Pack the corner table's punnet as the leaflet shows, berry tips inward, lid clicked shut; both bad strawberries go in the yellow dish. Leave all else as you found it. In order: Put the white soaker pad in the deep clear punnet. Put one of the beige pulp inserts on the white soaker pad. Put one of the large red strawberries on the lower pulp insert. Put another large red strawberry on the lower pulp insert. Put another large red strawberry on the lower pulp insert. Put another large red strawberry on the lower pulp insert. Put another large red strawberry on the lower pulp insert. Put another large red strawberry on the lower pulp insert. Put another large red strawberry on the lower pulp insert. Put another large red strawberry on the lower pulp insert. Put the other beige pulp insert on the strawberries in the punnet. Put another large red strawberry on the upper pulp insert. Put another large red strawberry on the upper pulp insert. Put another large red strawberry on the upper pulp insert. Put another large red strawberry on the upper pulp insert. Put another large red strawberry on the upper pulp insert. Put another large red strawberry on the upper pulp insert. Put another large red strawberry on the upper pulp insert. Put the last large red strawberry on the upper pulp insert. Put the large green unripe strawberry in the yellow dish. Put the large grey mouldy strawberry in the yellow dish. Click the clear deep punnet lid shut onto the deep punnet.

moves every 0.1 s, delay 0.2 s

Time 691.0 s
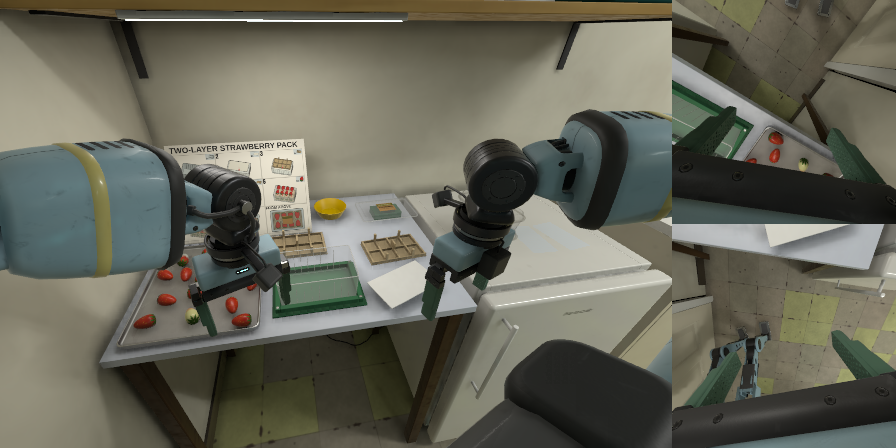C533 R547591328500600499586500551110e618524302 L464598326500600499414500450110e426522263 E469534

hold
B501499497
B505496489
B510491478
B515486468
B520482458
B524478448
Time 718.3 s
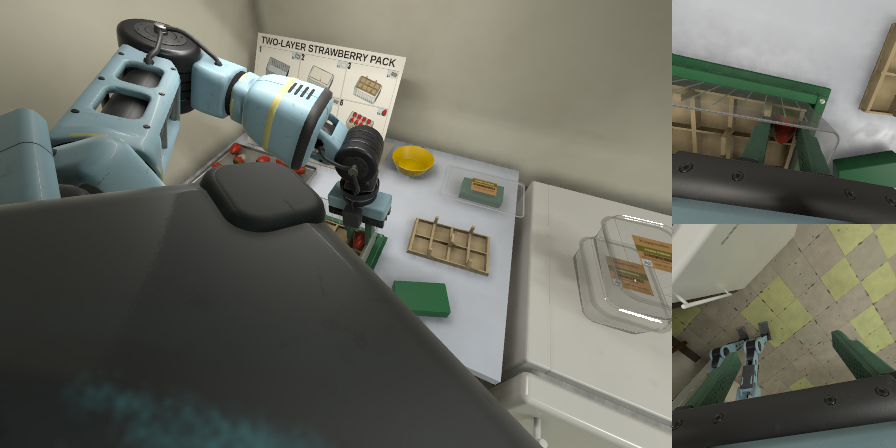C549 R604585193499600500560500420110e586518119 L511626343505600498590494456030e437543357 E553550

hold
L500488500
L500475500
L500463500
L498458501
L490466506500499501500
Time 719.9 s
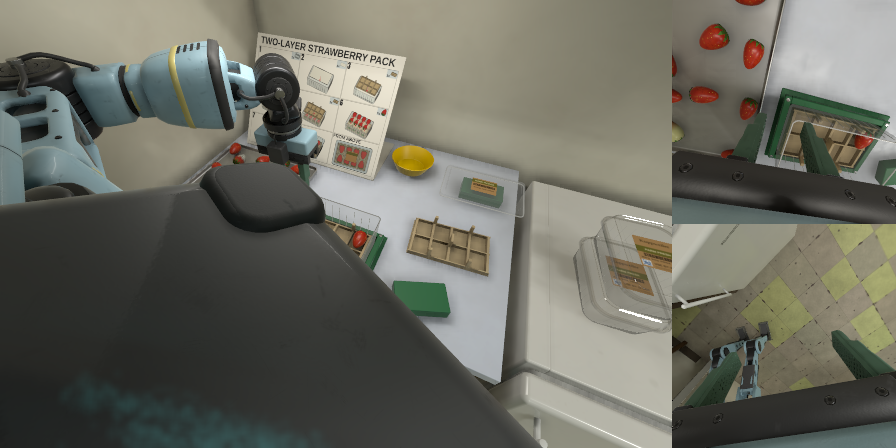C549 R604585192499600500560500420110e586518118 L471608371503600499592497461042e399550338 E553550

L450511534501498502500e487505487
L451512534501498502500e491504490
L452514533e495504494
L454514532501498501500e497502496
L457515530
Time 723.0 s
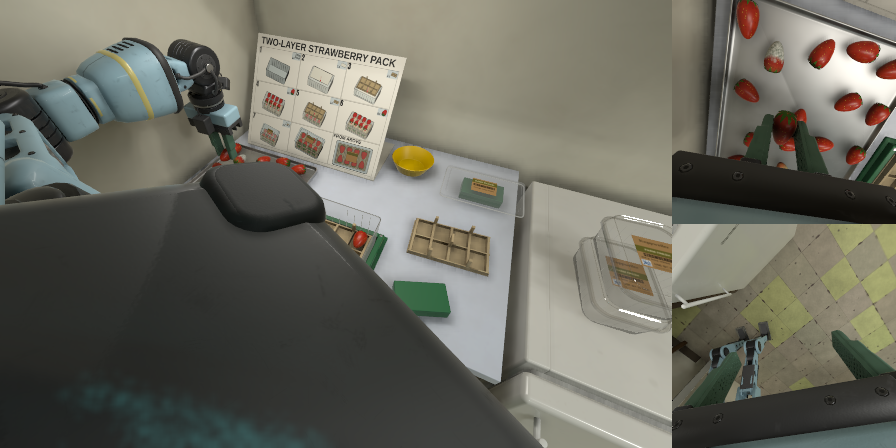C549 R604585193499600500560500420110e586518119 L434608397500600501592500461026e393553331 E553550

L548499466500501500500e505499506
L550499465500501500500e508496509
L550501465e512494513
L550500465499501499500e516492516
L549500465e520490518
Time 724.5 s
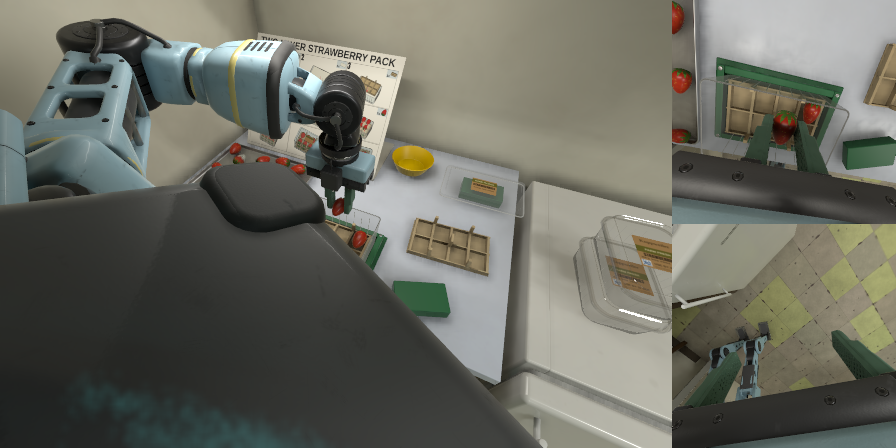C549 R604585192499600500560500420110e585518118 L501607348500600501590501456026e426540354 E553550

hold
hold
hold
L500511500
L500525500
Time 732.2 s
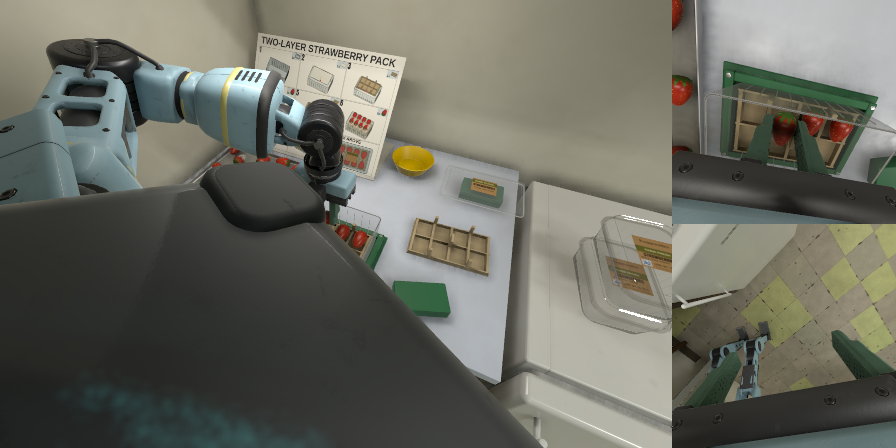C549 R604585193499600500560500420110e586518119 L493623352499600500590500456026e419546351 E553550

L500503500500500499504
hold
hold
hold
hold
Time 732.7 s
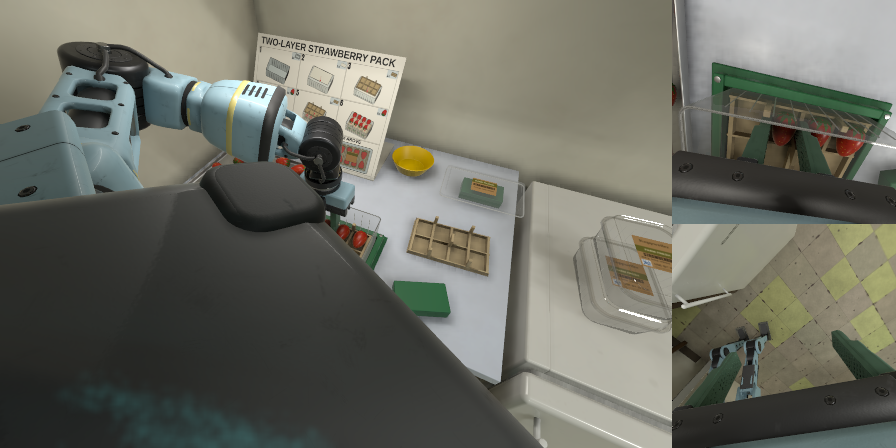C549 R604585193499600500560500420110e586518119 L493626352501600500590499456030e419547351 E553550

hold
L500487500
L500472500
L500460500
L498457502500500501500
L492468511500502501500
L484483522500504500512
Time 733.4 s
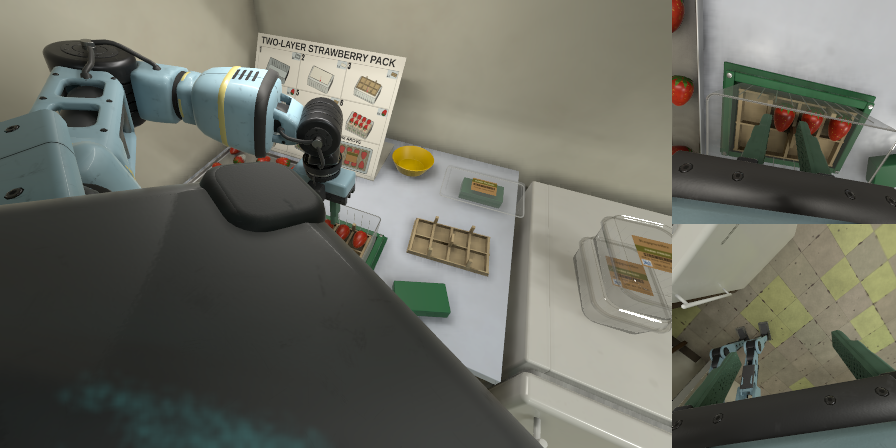C549 R604585193499600500560500420110e586518119 L493613352501600500590499456030e416545350 E553550

L474496535500506500500
L467502545500508501500
L464504550500509501500
L463505551500510500500
L463507551501510500500
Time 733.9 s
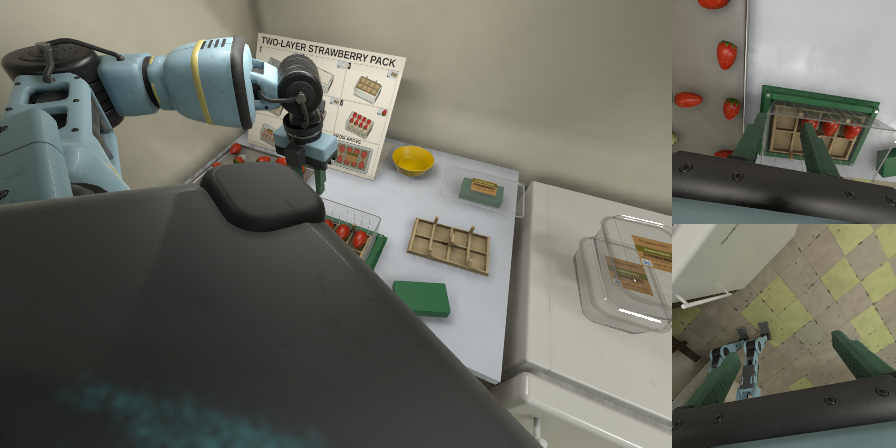C549 R604585193499600500560500420110e586518119 L483607366500600500586500448042e409545345 E553550

L463508551501510500500
L463511550501510501500
L464515550500509501500
L466518548500509500500
L468519544501509500500
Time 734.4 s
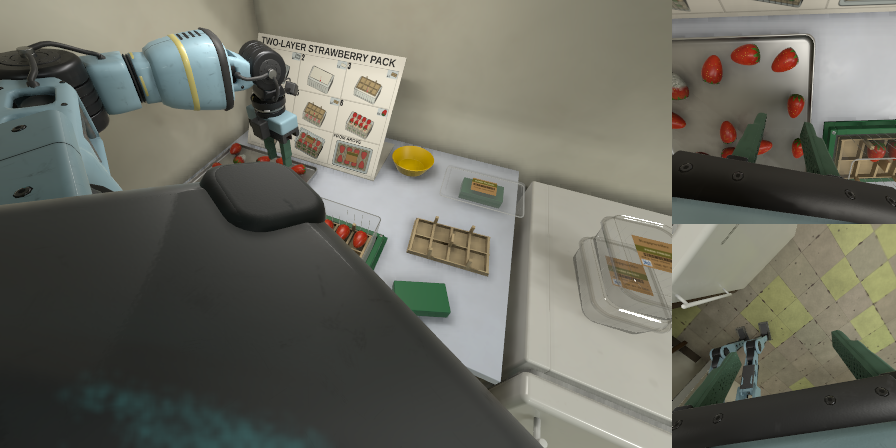C549 R604585193499600500560500420110e586518119 L463611394500600500575499434042e406546343 E553550

L475516535501507501500
L484511524501505501500
L492505512
hold
L500500501501500500500
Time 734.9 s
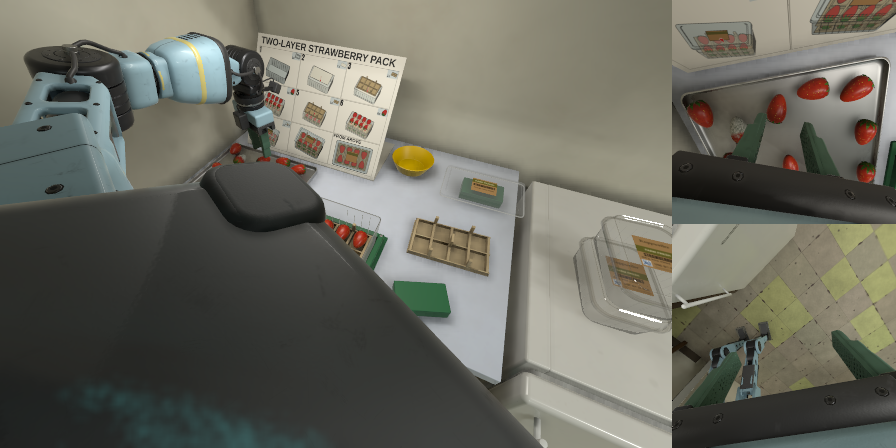C549 R604585193499600500560500420110e586518119 L448619415500600499565499424042e414547348 E553550

hold
L501502500500500500497
L501511500500499500500
L500519500
L500522500500499500500
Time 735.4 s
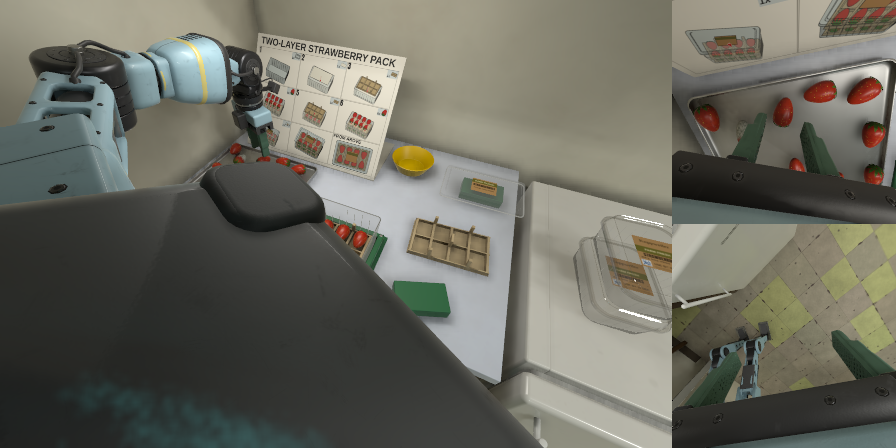C549 R604585193499600500560500420110e586518119 L448620415500600500565500424042e414547349 E553550

L500519500
L500511500500500500497
hold
L500500499500500500497
L500500500
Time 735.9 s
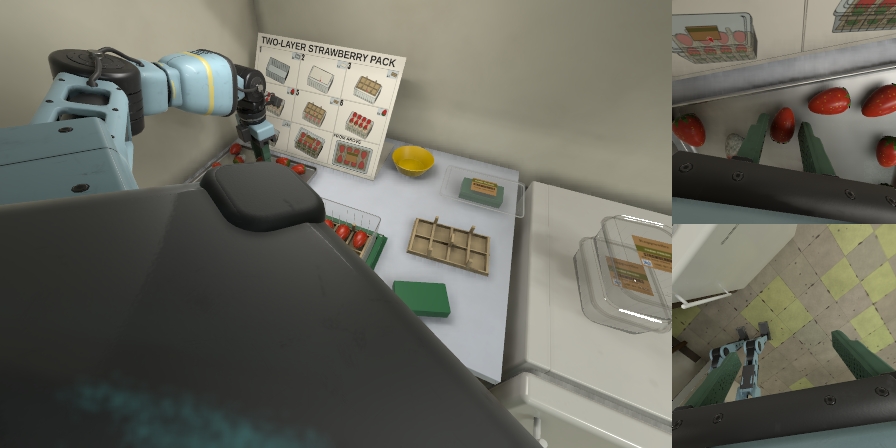C549 R604585193499600500560500420110e586518119 L448629415500600500565500424037e416549350 E553550

L500500500500500500497
hold
L500500500500500500497
hold
L500500500500500500497
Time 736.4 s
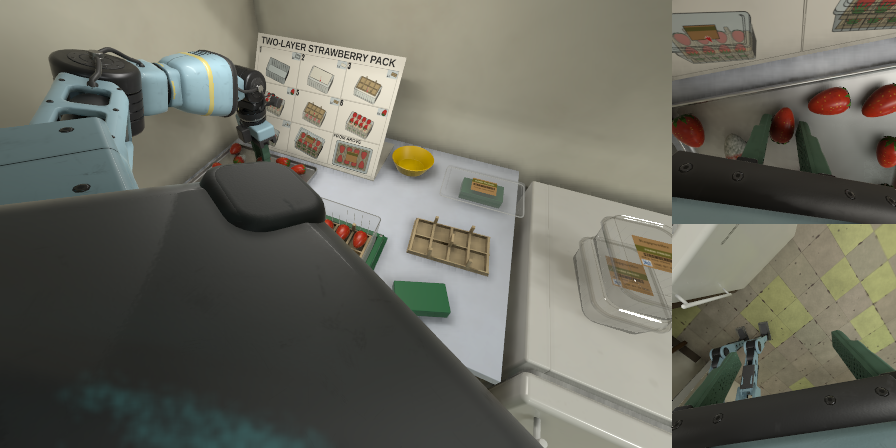C549 R604585193499600500560500420110e586518119 L448629415500600500565500424028e416548350 E553550

hold
L500500500500500500497
L500498500
L500488500
L501476499
L505468492500499500500
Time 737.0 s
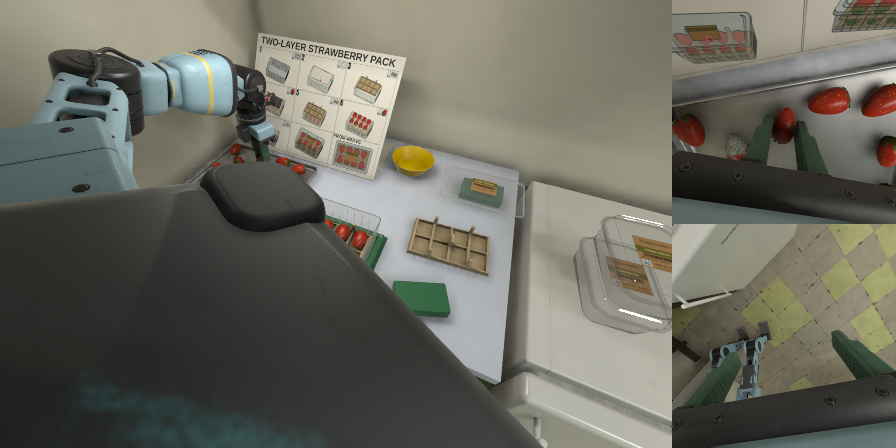C549 R604585193499600500560500420110e586518119 L448627415500600500565500424026e416548349 E553550

L512467482500497500500
L521474469500495499500
L529483458499494499500
L533487452499494499500
L535487450499493499500
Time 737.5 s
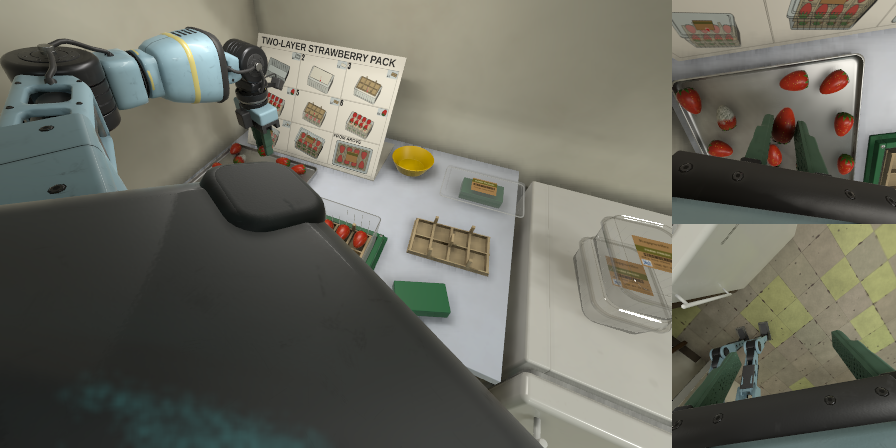C549 R604585193499600500560500420110e586518119 L456613403501600500570499429026e407545344 E553550

L535488449499493499500
L535489449499493499500
L535491449498493499500
L537494448498493499500
L537498448498493498500
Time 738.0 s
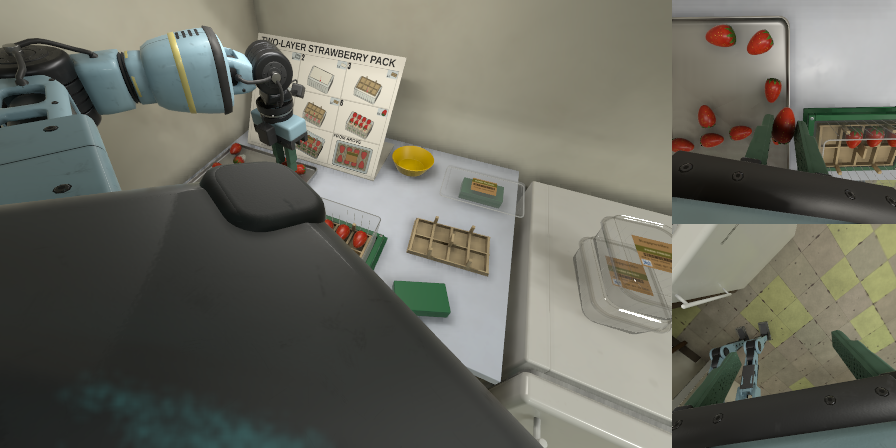C549 R604585193499600500560500420110e586518119 L474606376502600500579498438026e404544342 E553550

L536502447498493498500
L536503447498493499500
L536504448499493499500
L535504450499493499500e534501518
L533503454498493499500e538499517
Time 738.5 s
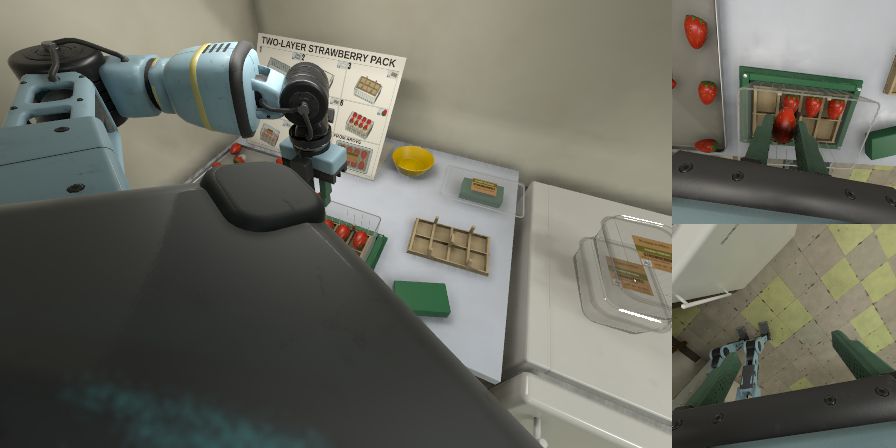C549 R604585193499600500560500420110e586518119 L492606350504600499585496448026e411545347 E553550

L526502464499495499500e531498514
L517503474499497499500
L508501487499498499500
hold
hold
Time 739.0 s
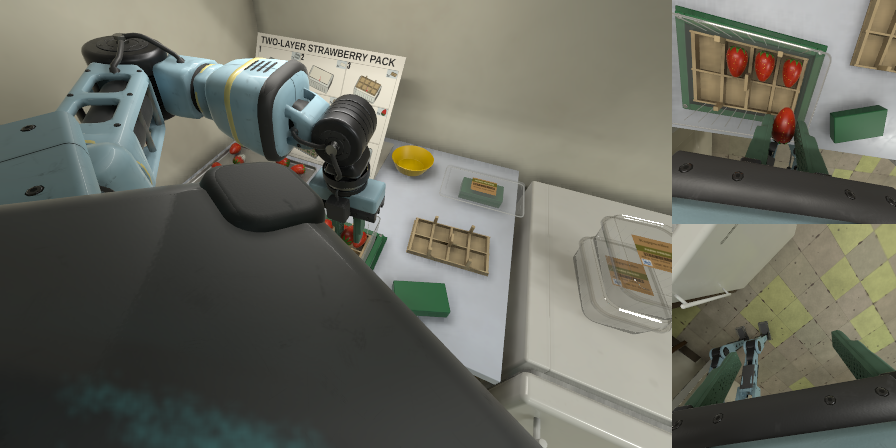C549 R604585193499600500560500420110e586518119 L505607330505600498590494457026e429545355 E553550

hold
L500512501
L500524501
L500534501
L500537501
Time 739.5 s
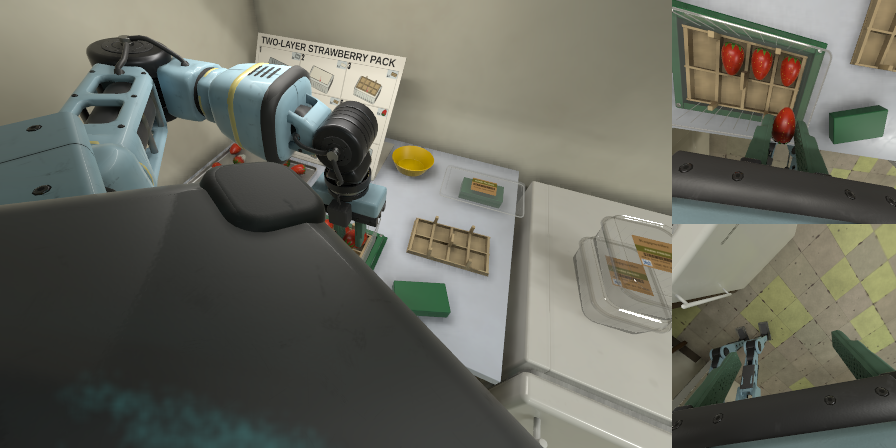C549 R604585193499600500560500420110e586518119 L505612330505600497590494457026e429547355 E553550

L500530500
L500518500
L500508500
L500502500500500500504
L500500500
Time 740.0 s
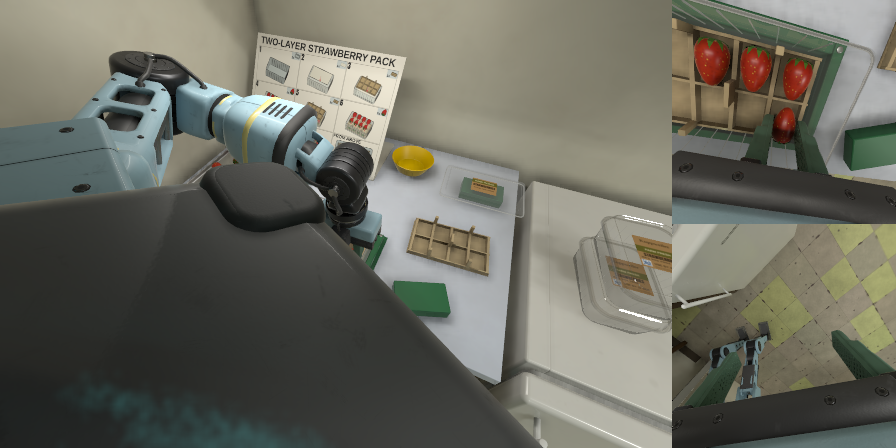C549 R604585193499600500560500420110e586518119 L505626330505600497590494457026e431551355 E553550

L500500500
hold
hold
L500489500
L500476500
L500464500
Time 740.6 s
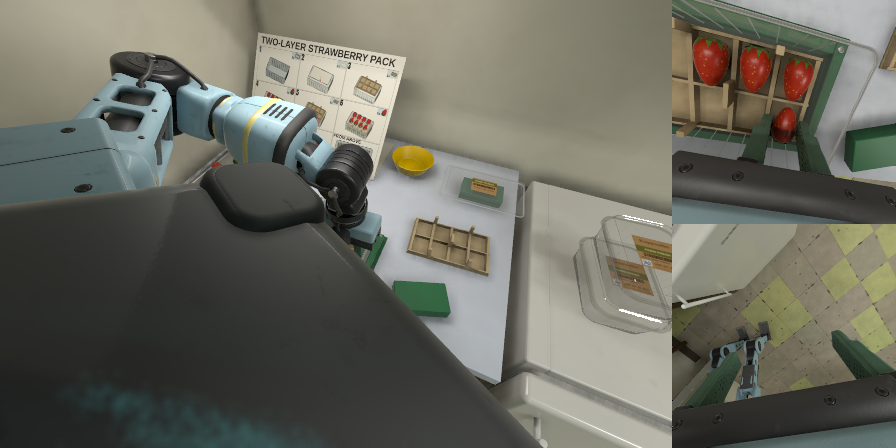C549 R604585192499600500560500420110e586518118 L505624330505600497590494457030e431551355 E553550

L499459501500501501500
L495465508500504501500
L491478518501509500512
L484490532501516500500
L478497543501521501500
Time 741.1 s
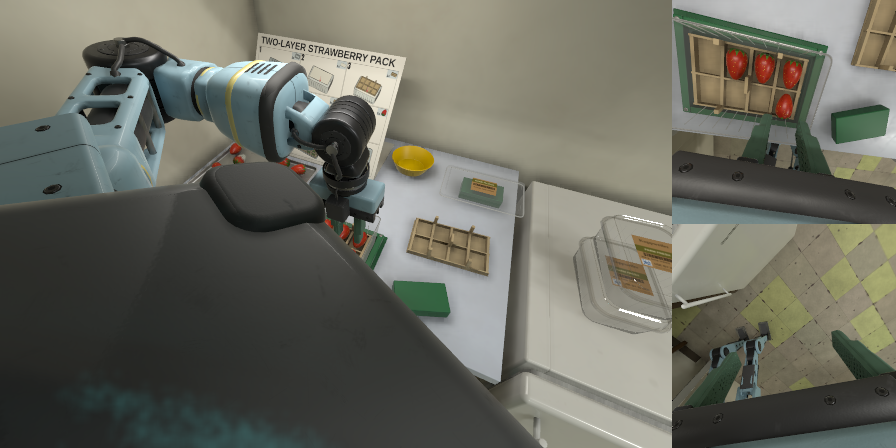C549 R604585193499600500560500420110e586518119 L504607333505600498588494453030e427547354 E553550

L474500549502524501500
L473500551502526501500
L473500552502527501500
L473501552502527501500
L473503552502526501500
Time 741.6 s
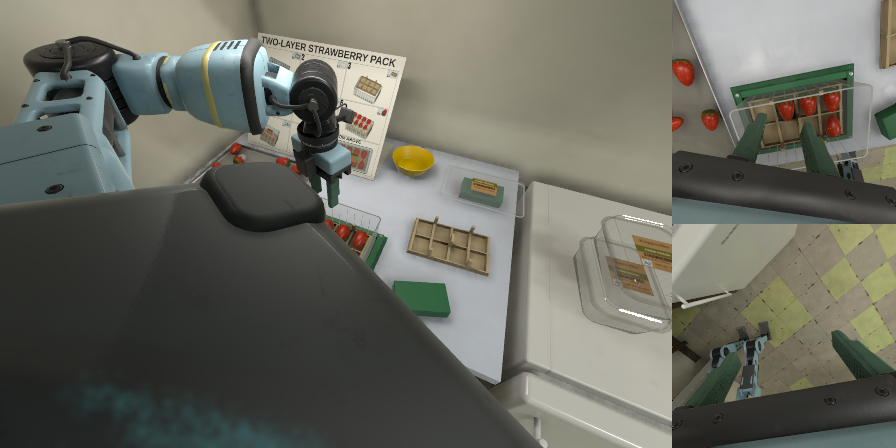C549 R604585193499600500560500420110e586518119 L492606357504600498561496421042e414545349 E553550

L473505552502526501500
L474508551502526501500
L474512550501526501500
L475516549501526501500
L475518549502526501500
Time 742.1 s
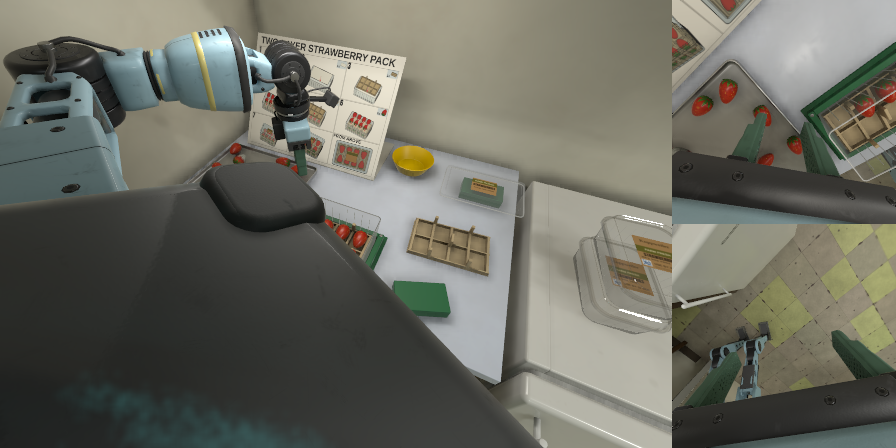C549 R604585193499600500560500420110e586518119 L477608385502600499517498401042e410545346 E553550

L476519547502524501500
L479518543501522501500e519501511
L484514533501517501500
L490508524502512501500
L495506511501507501500
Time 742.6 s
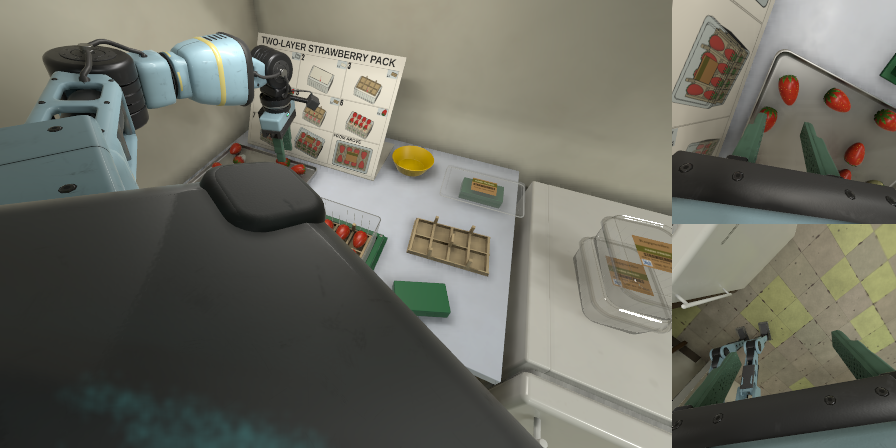C549 R604585193499600500560500420110e586518118 L464618411501600499472499404042e419547351 E553550

hold
hold
L500500500
L500502500500500500497
L499510500500501500500
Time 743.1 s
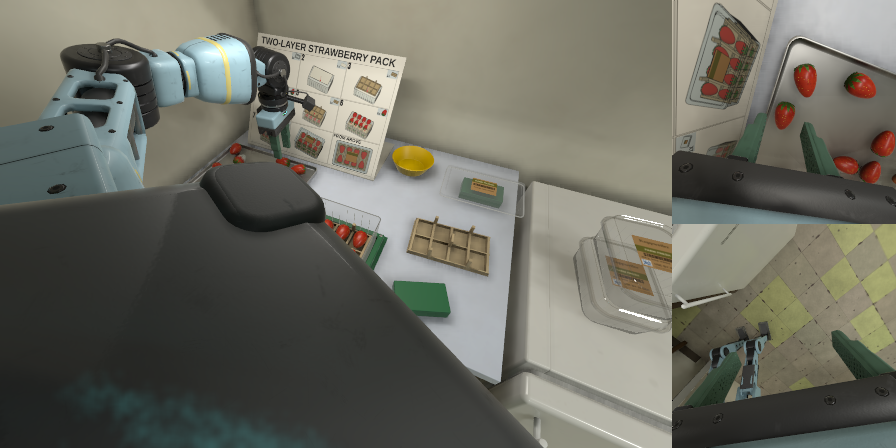C549 R604585193499600500560500420110e586518119 L463620414500600500466500406042e421547352 E553550

L499519500500502500500
L499522500
L500520499500501500497
L500511500
L500503500500500500497
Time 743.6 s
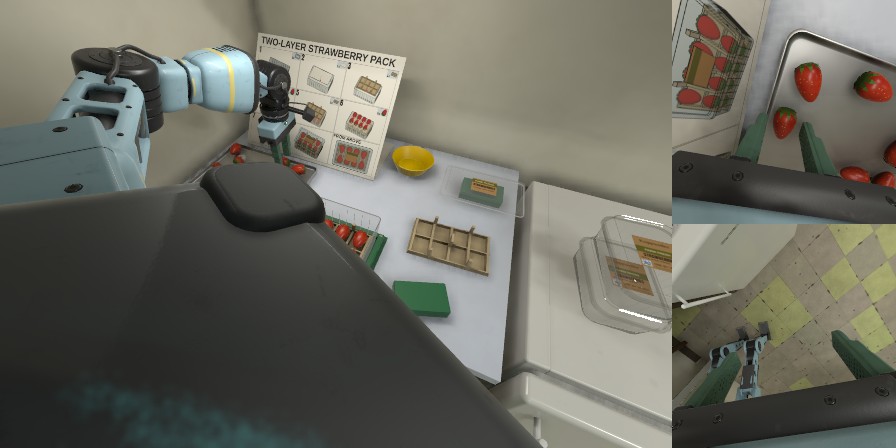C549 R604585193499600500560500420110e586518119 L462628414500600500464500407036e423549352 E553550

hold
L500500500500500500497
hold
L500500500500500500497
hold
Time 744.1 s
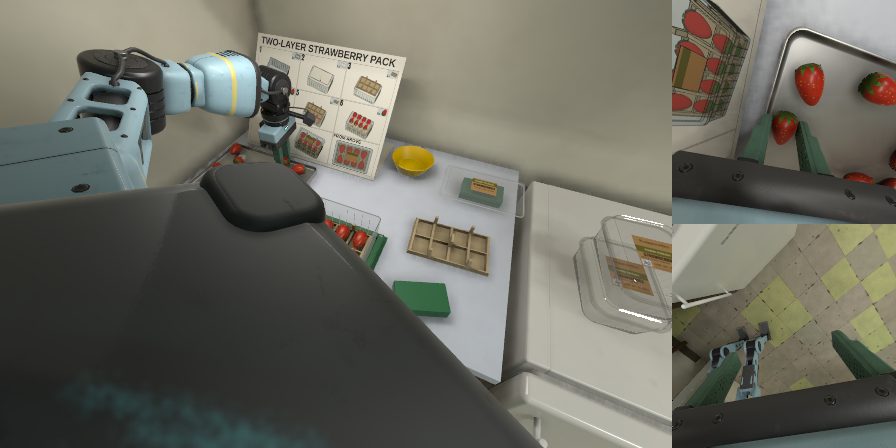C549 R604585193499600500560500420110e586518119 L462629414500600500464500407030e423549353 E553550

L500498500500500500497
L500489500
L500476500500499500497
L500461498
L502453495500497500500
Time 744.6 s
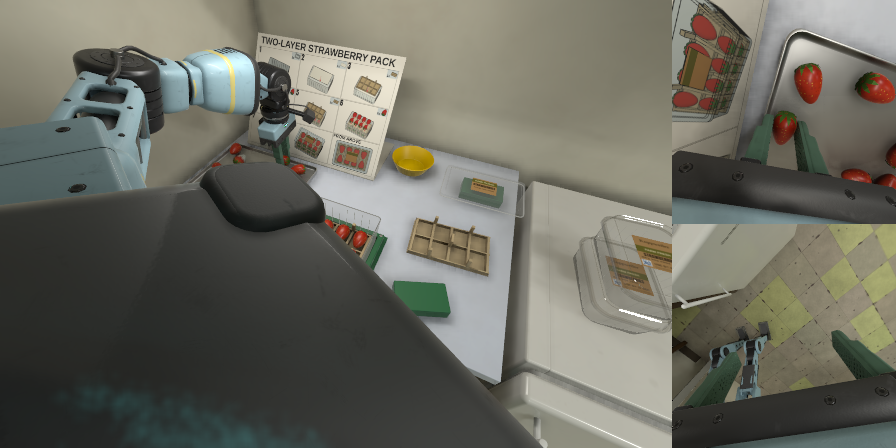C549 R604585193499600500560500420110e586518118 L462624414500600500465500407026e421548352 E553550

L506457485500489500500
L511468473500480500500
L514482462501472501500
L517492455501466501500
L519499452500464501500
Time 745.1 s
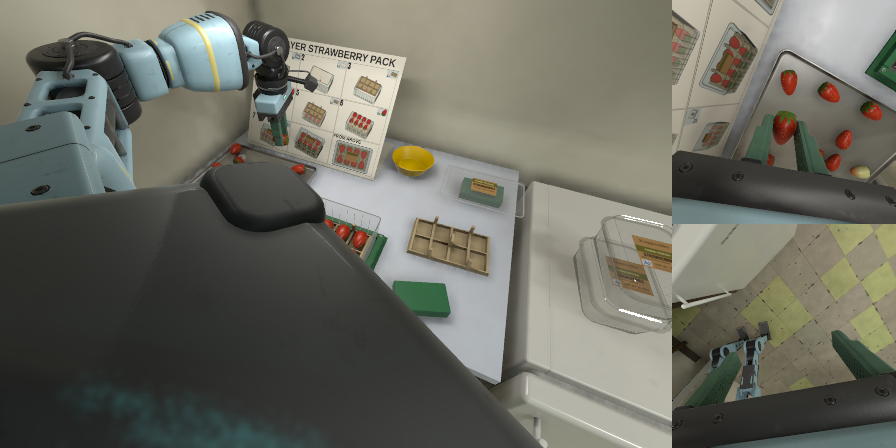C549 R604585193499600500560500420110e586518119 L465605406500600501485501401026e415545349 E553550

L519501451500464500500
L520501451501463500500
L520501450501463500500
L520503450500463500500
L519506451501463500500
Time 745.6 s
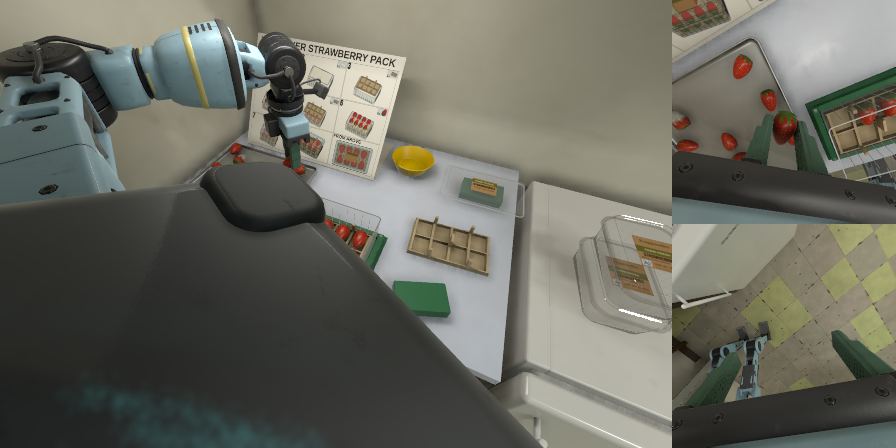C549 R604585193499600500560500420110e586518119 L476604377497600503556504417026e408545345 E553550

L517508456501468500500
L513507467500476500500
L508505480500485499500
L504503491500493499500
L501501498
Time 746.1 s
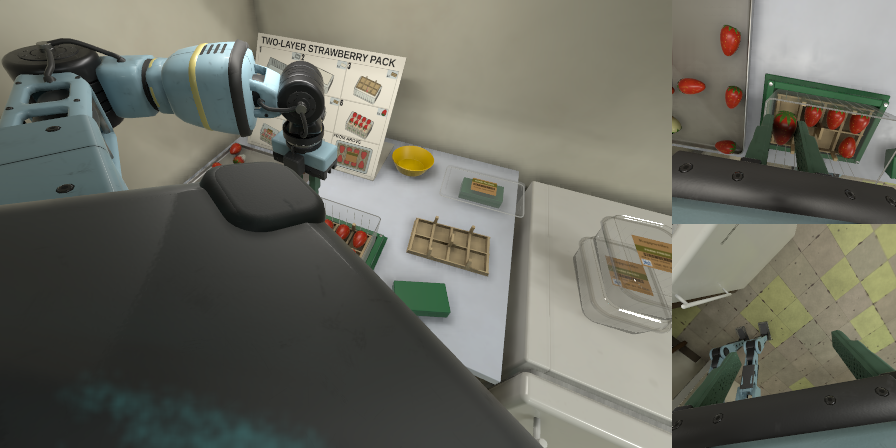C549 R604585193499600500560500420110e586518119 L484607357495600503589506455026e410545346 E553550

hold
hold
hold
L500512500
L500525499
L500534499
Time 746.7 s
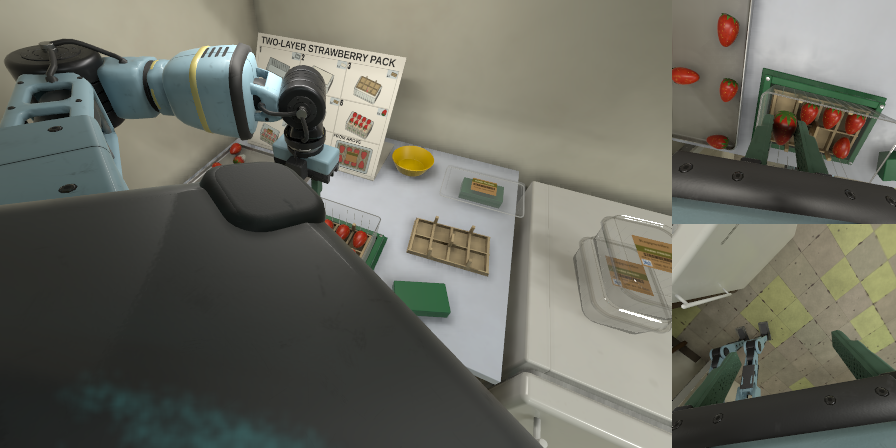C549 R604585193499600500560500420110e586518119 L484608356496600503590505457026e410545346 E553550

L500536500
L500529500
L500519500500500500500
L500509499
L500503500500500500504
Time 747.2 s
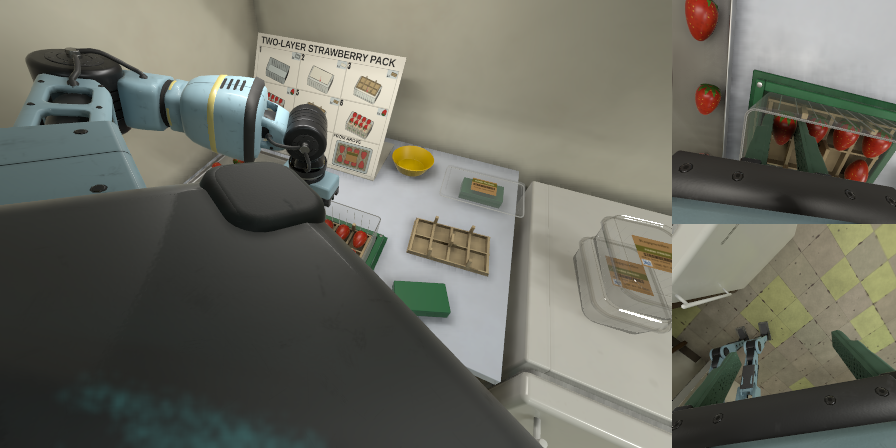C549 R604585193499600500560500420110e586518119 L484623356495600502590505457026e413548348 E553550

L500500500
hold
hold
hold
hold
